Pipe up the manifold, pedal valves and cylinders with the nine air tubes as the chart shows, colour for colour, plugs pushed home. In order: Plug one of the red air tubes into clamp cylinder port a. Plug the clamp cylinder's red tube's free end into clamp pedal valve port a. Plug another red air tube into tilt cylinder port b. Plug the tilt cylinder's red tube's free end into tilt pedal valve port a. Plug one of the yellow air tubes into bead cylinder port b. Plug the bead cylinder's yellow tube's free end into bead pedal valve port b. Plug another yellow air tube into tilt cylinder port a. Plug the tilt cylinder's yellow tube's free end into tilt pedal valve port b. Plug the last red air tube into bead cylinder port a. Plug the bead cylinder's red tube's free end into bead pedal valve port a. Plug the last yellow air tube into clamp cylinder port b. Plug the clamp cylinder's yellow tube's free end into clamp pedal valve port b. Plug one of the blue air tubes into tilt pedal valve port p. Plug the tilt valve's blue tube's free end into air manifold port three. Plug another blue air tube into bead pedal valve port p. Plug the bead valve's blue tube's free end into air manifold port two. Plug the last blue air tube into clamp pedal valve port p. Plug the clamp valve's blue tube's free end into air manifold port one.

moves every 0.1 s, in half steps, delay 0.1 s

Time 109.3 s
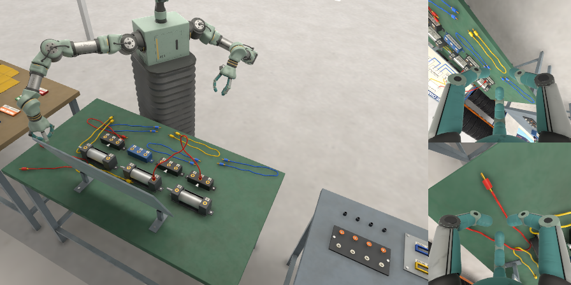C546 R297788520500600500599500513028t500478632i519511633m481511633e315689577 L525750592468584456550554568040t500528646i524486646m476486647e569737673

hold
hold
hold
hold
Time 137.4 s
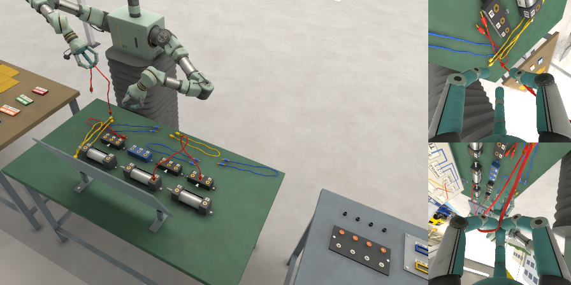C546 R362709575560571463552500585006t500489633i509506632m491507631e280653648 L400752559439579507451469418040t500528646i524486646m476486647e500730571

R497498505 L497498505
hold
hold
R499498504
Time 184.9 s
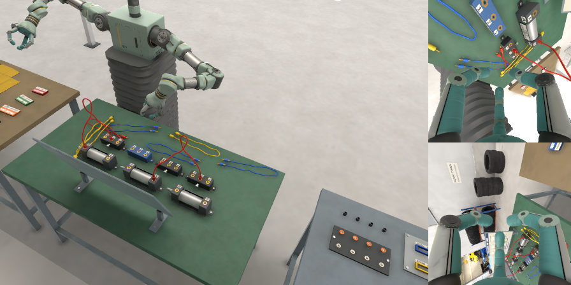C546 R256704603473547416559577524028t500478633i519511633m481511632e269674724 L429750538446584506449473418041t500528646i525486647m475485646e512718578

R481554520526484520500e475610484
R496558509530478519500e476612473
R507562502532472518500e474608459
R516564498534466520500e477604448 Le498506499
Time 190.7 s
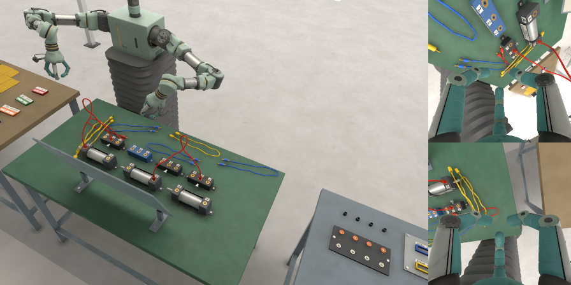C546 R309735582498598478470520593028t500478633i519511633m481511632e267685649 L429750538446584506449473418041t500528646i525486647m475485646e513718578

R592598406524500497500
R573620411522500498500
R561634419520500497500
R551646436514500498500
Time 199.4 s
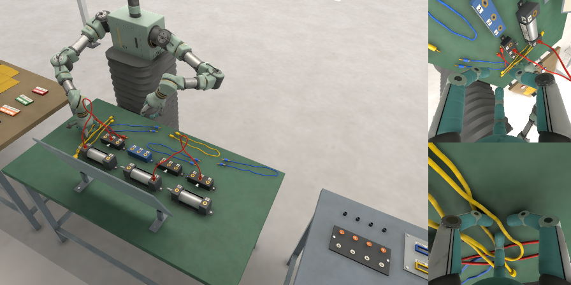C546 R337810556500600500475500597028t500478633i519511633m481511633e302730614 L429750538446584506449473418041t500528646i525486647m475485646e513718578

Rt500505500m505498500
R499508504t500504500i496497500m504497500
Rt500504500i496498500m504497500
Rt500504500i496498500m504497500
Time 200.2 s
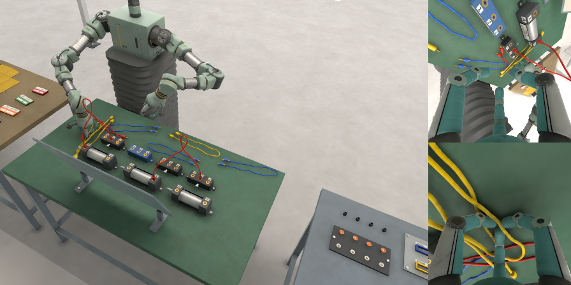C546 R337810555500600499475501597012t500485633i512506633m488507633e302730614 L429750538446584506449473418041t500528646i525486647m475485646e513718578

Rt500502499i496499498m503498498
Rt500504497i494497496m507497496
Rt500505497i493498496m507497496
hold
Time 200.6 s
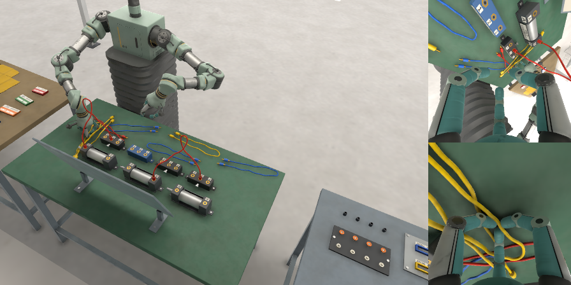C546 R337810555500600500475500597010t500486632i511505632m489506632e303730614 L429750538446584506449473418041t500528646i525486647m475485646e512718578

hold
hold
hold
hold
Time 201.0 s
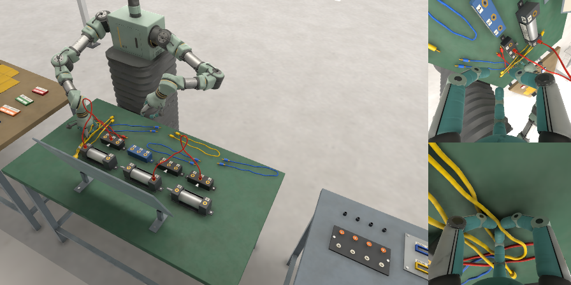C546 R337810555500600499475501597009t500487632i511505632m489506632e303730614 L429750538446584506449473418041t500528646i525486647m475485646e513718578

hold
hold
hold
R498498507
R498488507
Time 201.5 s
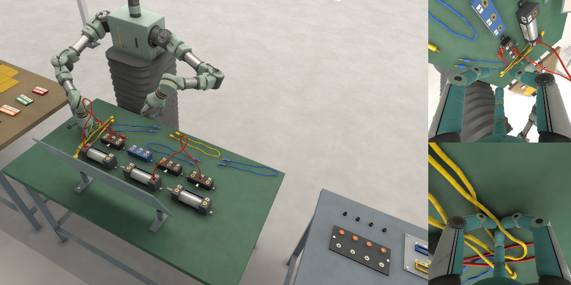C546 R337810555500600499475501597009t500487632i511505632m489506632e303730614 L429750538446584506449473418041t500528646i525486647m475485646e513718578

R498478507
R499470504
R501464504
R501466504
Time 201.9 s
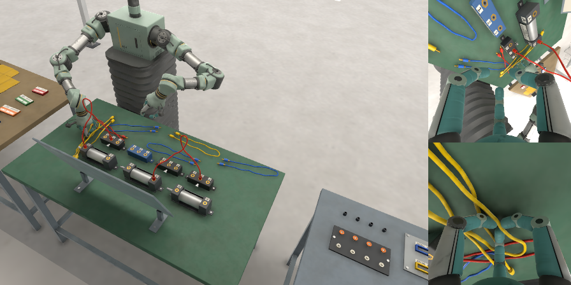C546 R337808556500600500475500597009t500487632i511505632m489506632e302728614 L429750538446584506449473418041t500528646i525486647m475485646e513718578

R501474502
R499484502
hold
hold
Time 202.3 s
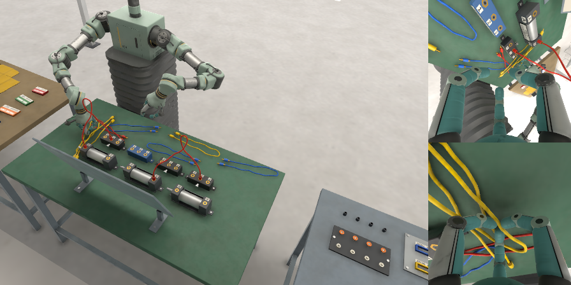C546 R337804556500600500475500597009t500487632i511505632m489506632e301726613 L429750538446584506449473418041t500528646i525486647m475485646e513718578

hold
hold
hold
hold
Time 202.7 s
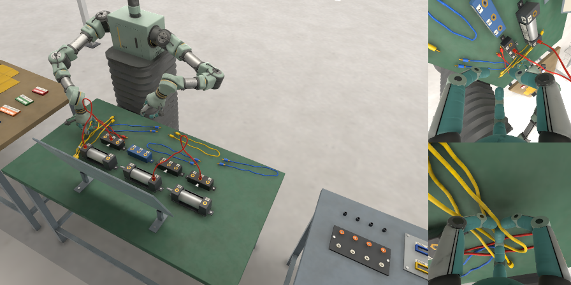C546 R337804556500600500475500597009t500487632i511505632m489506632e300726613 L429750538446584506449473418041t500528646i525486647m475485646e513718578

R499478502499502498500
R495456505499504498500
R488426508497510497500
R479402514496518493500
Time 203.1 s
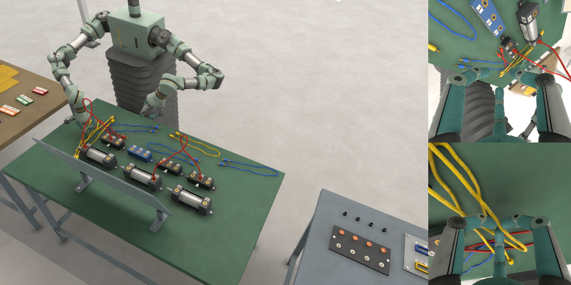C546 R337802556501600500476500597009t500487632i511505632m489506632e300724613 L429750538446584506449473418041t500528646i525486647m475485646e513718578

R472378518495526491500e445446528
R465360522494532487500
R464348527494538485500
R463342533495542481500
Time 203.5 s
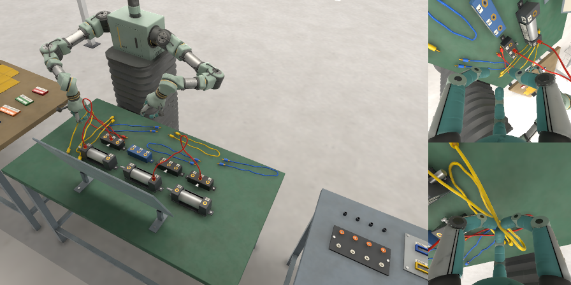C546 R332782558506600497490504599008t500487632i510505632m489506633e291716617 L429750538446584506449473418041t500528646i525486647m475485646e513718578

R468340540494548479500
R474340547496552476500
R480342555496558472500
R484344563500564469500
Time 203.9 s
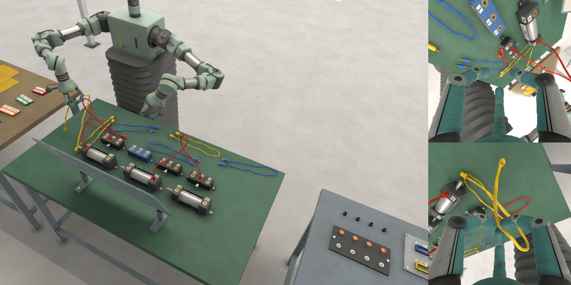C546 R328757563515598490517507598008t500487632i510505632m490506632e280706626 L429750538446584506449473418041t500528646i525486647m475485646e513718578

R491350571502568464500
R496356576504570462500
R504366576505570459500
R512374573509570458500
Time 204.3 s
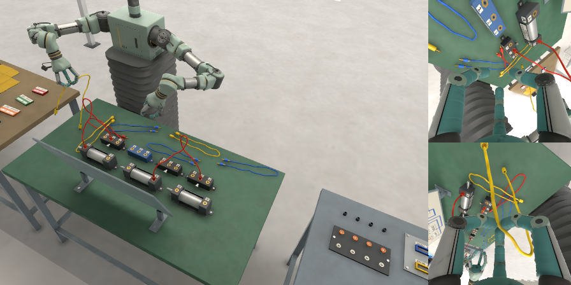C546 R327734573529594482553500585008t500487632i510505632m490506632e272700637 L429749538446584506449473418041t500528646i525486647m475485646e513718578

R529388560512568455500
R550404544514566455500e496518507 Le495502495
R579428522518564452500
R604450500518564452500
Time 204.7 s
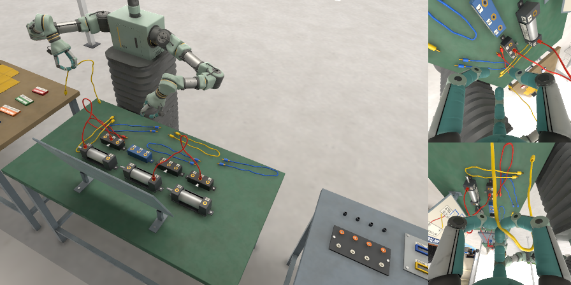C546 R332716582542587474578480560008t500487632i510505632m490506632e268699644 L429749538446584506449473418041t500528646i525486647m475485646e513718578

R627474477520558451500
R639492464519554455500
R636502458520546459500
R624506460517538464500
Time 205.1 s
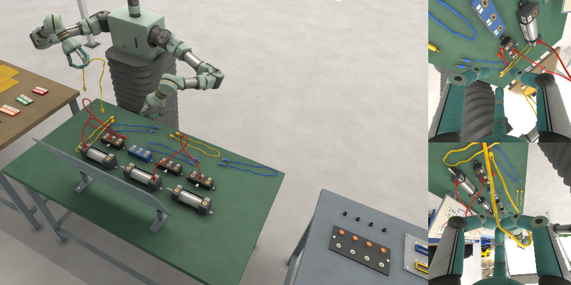C546 R352712578554578467584455530008t500487632i510505632m490506632e274706634 L429750538446584506449473418041t500528646i525486647m475485646e513718578

R599506466512530470500
R575504477510522476500
R544502488
hold
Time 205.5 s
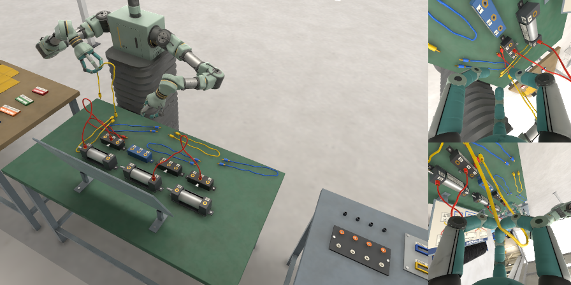C546 R367713573559572464580441514008t500487632i510505632m490506632e284713623 L429750538446584506449473418041t500528646i525486647m475485646e513718578

hold
hold
hold
hold
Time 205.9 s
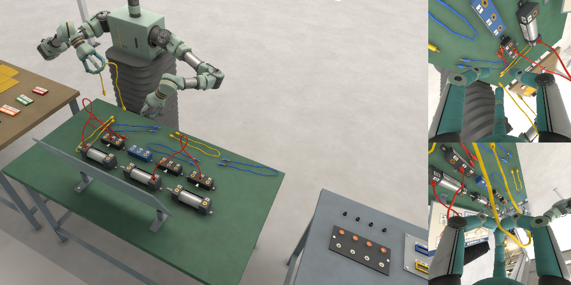C546 R370714572561571464578439511008t500487632i510505632m490506632e286715621 L429750538446584506449473418041t500528646i525486647m475485646e513718578

hold
hold
hold
hold
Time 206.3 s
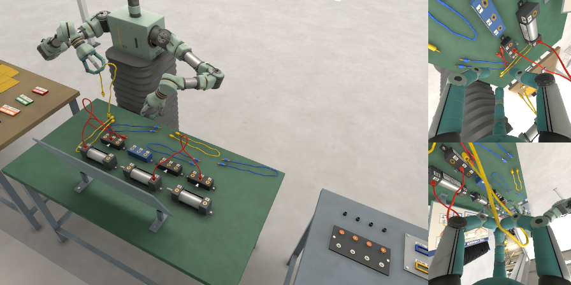C546 R370714572561571464578439511008t500487632i510505632m490506632e287715621 L429750538446584506449473418041t500528646i525486647m475485646e513718578

hold
hold
hold
hold
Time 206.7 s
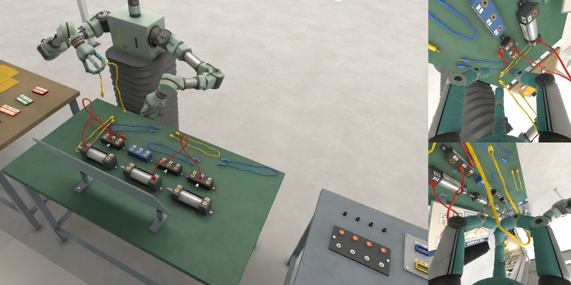C546 R370714572561571464578439511008t500487632i510505632m490506632e286715621 L429750538446584506449473418041t500528646i525486647m475485646e513718578

hold
hold
hold
B500502500
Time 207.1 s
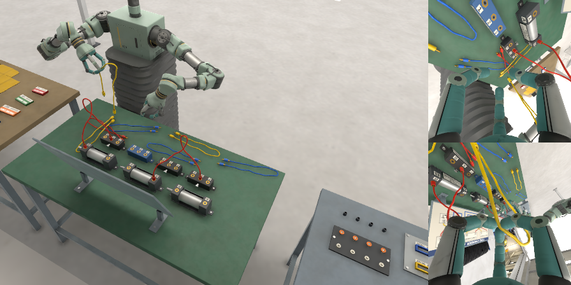C546 R370714572561571464578439511008t500487632i510504632m490506632e286715621 L429750538446584506449473418041t500528646i525486647m475485646e513718578

B500507500
B500514500
B500521500
B500527500
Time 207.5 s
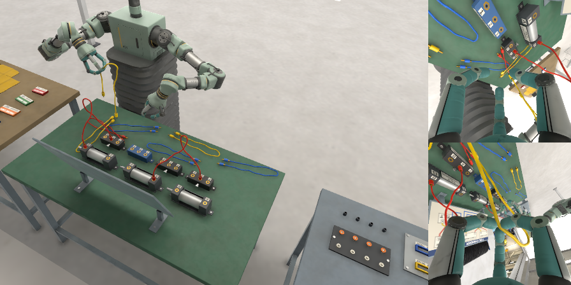C546 R372714571561571464578439511008t500487632i510504632m490506632e289715620 L431749537447584506449473419041t500528646i525486647m475485646e515718577

B500533500
B501538500
B501543500
B500547500
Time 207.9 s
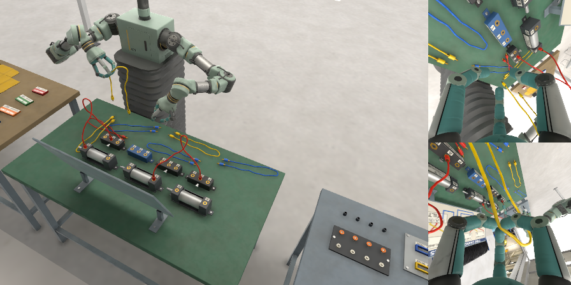C546 R386713564561571464578439511008t500487632i510504632m490506632e301715614 L445749530446584506449473418041t500528646i525486647m475485646e527718571

B500551499
B501555499
B501558500
B500561500
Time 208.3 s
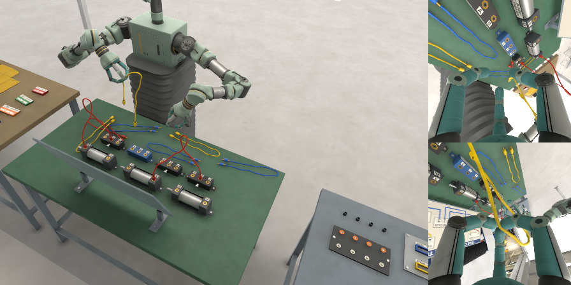C546 R406713554561571464578439511008t500487632i510504632m490506632e320715604 L465749519446584506448473419041t500528646i525486647m475485646e547718561

B500563500
B501564500
B501563500
B501563499
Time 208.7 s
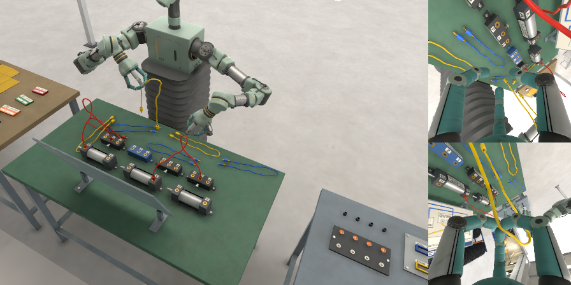C546 R428714543560571464578439511008t500488632i510504632m490506632e344715592 L487750508446584506448473419041t500528646i525486647m475485646e570718549

B500563499
B500561500
B500558500
B501556500
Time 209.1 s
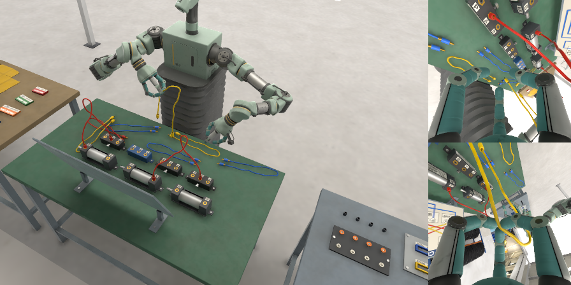C546 R454714529560571464578439511008t500488632i510504632m490506632e368715580 L513750495446584507448473419041t500528646i525486647m475485646e594718536

B501553500
B501549500
B500544499
B500539499
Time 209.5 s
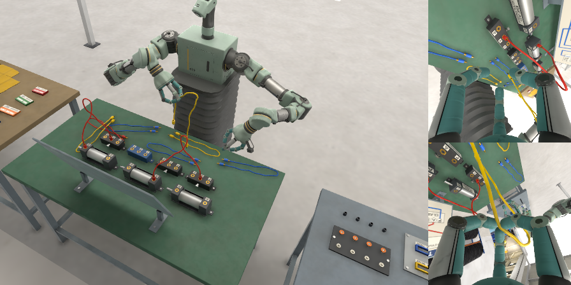C546 R474714518560571464578439511008t500488632i510504632m490506632e388715570 L533750484446584507448473419041t500528646i525486647m475485646e614718526

B500533500
B500528500
B500522500
B500516500
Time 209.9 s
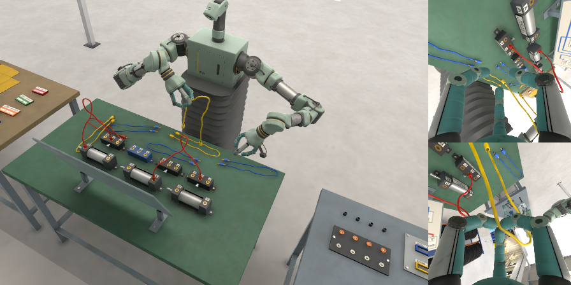C546 R486714513560571463578439511008t500488632i510504632m490506632e401715563 L545750479446584507448473419041t500528646i525486647m475485646e628718519

B500509500
hold
hold
hold
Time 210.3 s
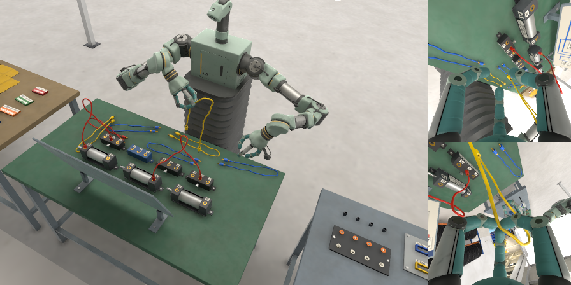C546 R489714511560571464578439511008t500488632i510504632m490506632e405715561 L548750477446584507448473419041t500528646i525486647m475485646e632718517

hold
hold
L486502518501500502500
L461502538499500504500
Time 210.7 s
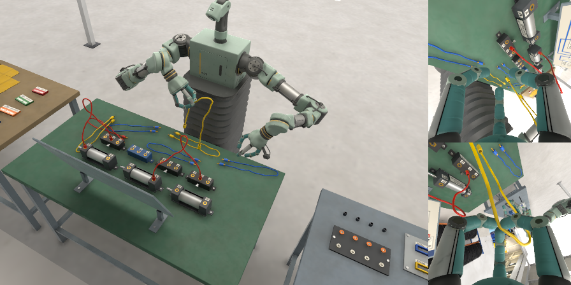C546 R489714511560571464578439511008t500488632i510504632m490506632e406715561 L547750477446584507448473419041t500528646i525486647m475485646e632718517

L431506565500500506500
L409506583501500510500
L403508591501500510500
L406508588501500510500
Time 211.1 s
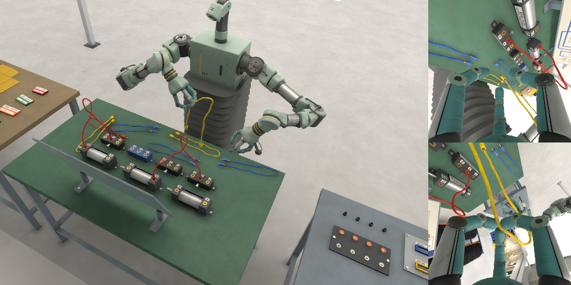C546 R489714511560571464578439511007t500488632i510504632m490506632e406715561 L539751484444583507449472419041t500528646i525486647m475485646e630720516

L421506574501500510500
L439504558
L463500537
hold
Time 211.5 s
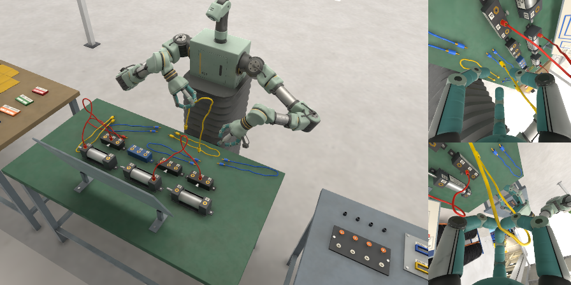C546 R489714511560571464578439511007t500488632i510504632m490506632e406715561 L525752497440579507451470418041t500528646i525486647m475485646e625726513

hold
hold
hold
hold
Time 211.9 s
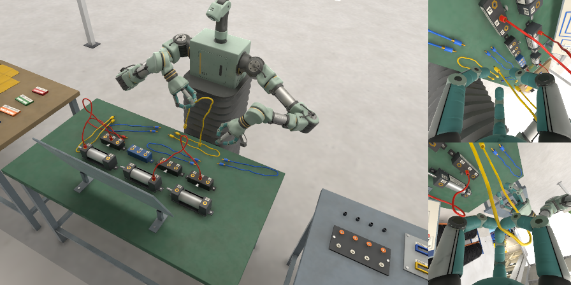C546 R489714511560571464578439511007t500488632i510504632m490506632e406715561 L523752498439579507451469418041t500528646i525486647m475485646e623728512

hold
hold
hold
hold
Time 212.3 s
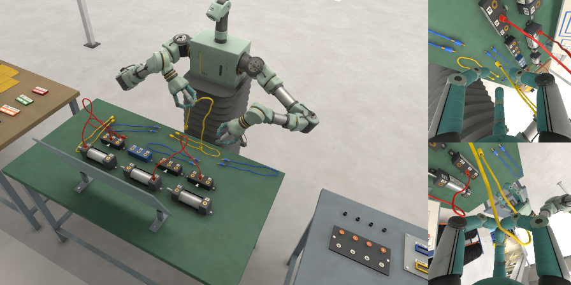C546 R489714511560571464578439511007t500488632i510504632m490506632e406715561 L523752498439579507451469419041t500528646i525486647m475485646e623728512

hold
hold
hold
hold
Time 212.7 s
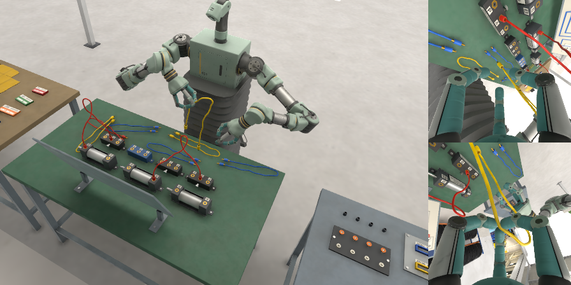C546 R489714511560571464578439511007t500488632i510504632m490506632e406715561 L523752498439579507451469419041t500528646i525486647m475485646e623728512

hold
hold
hold
hold
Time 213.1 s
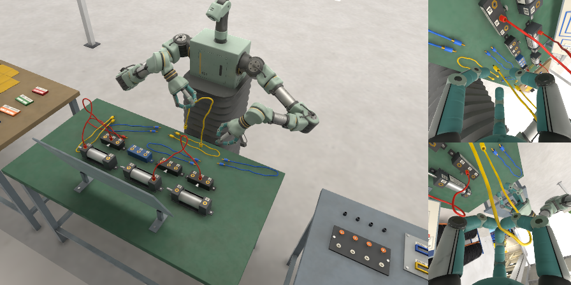C546 R489714511560571464578439511007t500488632i510504632m490506632e406715561 L523752498439579507451469419041t500528646i525486647m475485646e623728512

hold
hold
hold
hold
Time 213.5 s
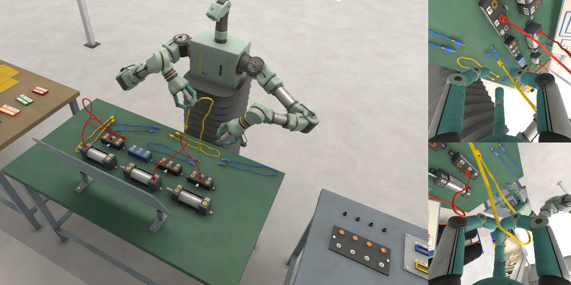C546 R489714511560571463578439511007t500488632i510504632m490506632e406715561 L523752498439579507451469419041t500528646i525486647m475485646e623728512

hold
hold
hold
hold
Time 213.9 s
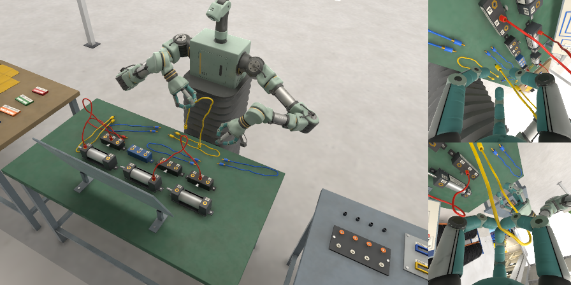C546 R489714511560571464578439511007t500488632i510504632m490506632e406715561 L523752498439579507451469419041t500528646i525486647m475485646e623728512

hold
hold
hold
hold
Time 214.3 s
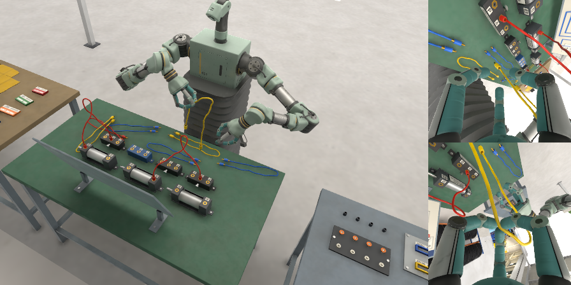C546 R489714511560571464578439511007t500488632i510504632m490506632e406715561 L523752498439579507451469419041t500528646i525486647m475485646e623728512

hold
hold
hold
hold
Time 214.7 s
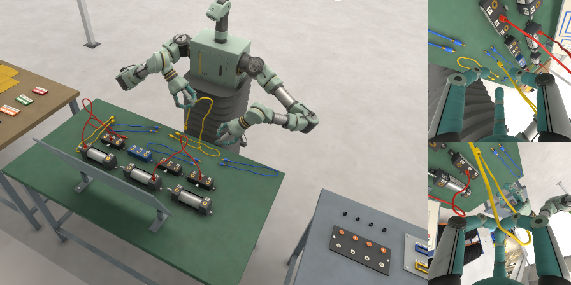C546 R489714511560571464578439511007t500488632i510504632m490506632e406715561 L523752498439579507451469419041t500528646i525486647m475485646e623728512

hold
hold
hold
hold
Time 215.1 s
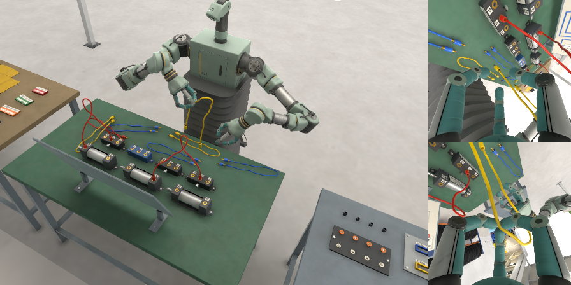C546 R489714511560571464578439511007t500488632i510504632m490506632e406715561 L523752498439579507451469419041t500528646i525486647m475485646e623728512

hold
hold
hold
hold
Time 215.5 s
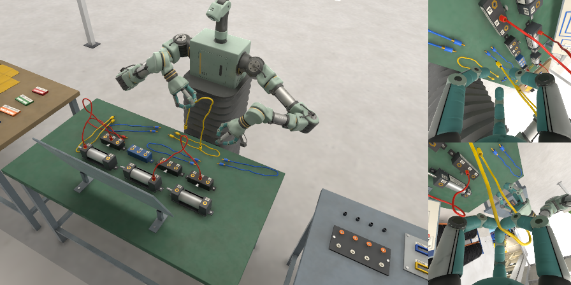C546 R489714511560571464578439511007t500488632i510504632m490506632e406715561 L523752498439579507451469419041t500528646i525486647m475485646e623728512

hold
hold
hold
hold
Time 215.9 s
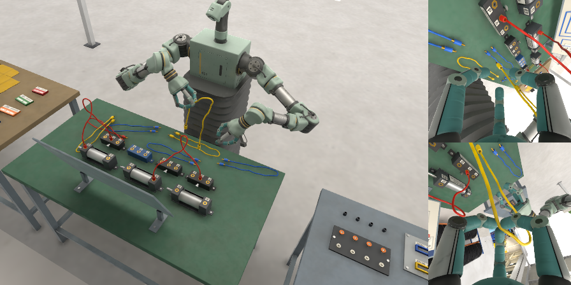C546 R489714511560571464578439511007t500488632i510504632m490506632e406715561 L523752498439579507451469419041t500528646i525486647m475485646e623728512

hold
hold
hold
hold
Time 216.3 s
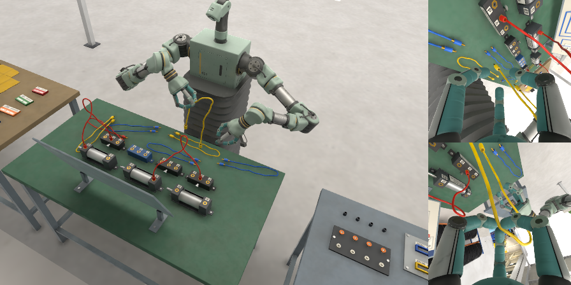C546 R489714511560571464578439511007t500488632i510504632m490506632e406715561 L523752498439579507451469419041t500528646i525486647m475485646e623728512

hold
hold
hold
hold
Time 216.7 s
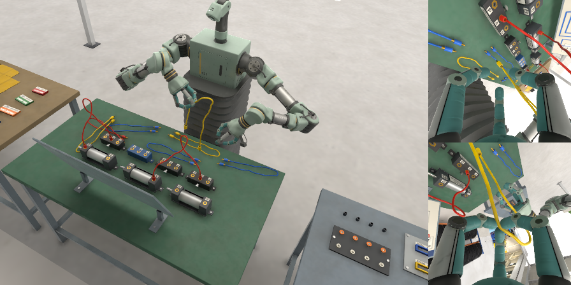C546 R489714511560571464578439511007t500488632i510504632m490506632e406715561 L523752498439579507451469419041t500528646i525486647m475485646e623728512

hold
hold
hold
hold
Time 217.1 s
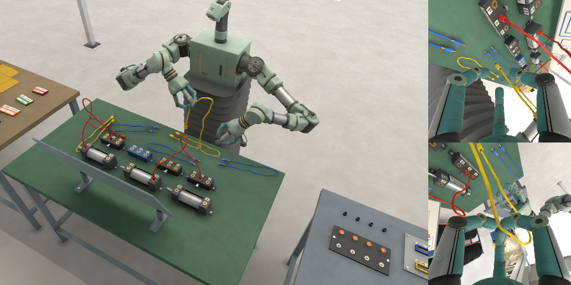C546 R489714511560571464578439511007t500488632i510504632m490506632e406715561 L523752498439579507451469419041t500528646i525486647m475485646e623728512

hold
hold
hold
hold
